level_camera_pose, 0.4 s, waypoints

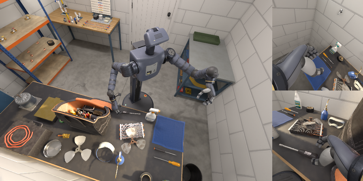R -110 1164 493, 49 87 -3, -6 0 -100, 50, tips 15 15 124, 24 79 125, 7 79 126, -10 40 66, -22 39 60. L 522 711 389, -62 65 -44, -70 -22 68, 49, tips 15 -15 124, 21 -79 125, 4 -79 126, -12 -80 122, -27 -82 109. Base. Camera 1250, 4 84 54, 100 -5 0
R472791373549587497494500400050t500500500i500500500m500500500r500500500l500500500 L631678347438565456430478568049t500500500i500500500m500500500r500500500l500500500 B500500500

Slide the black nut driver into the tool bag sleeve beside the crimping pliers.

R477806372549587497494500400043t500502500i500498500m500498499l501500500 Li500499500
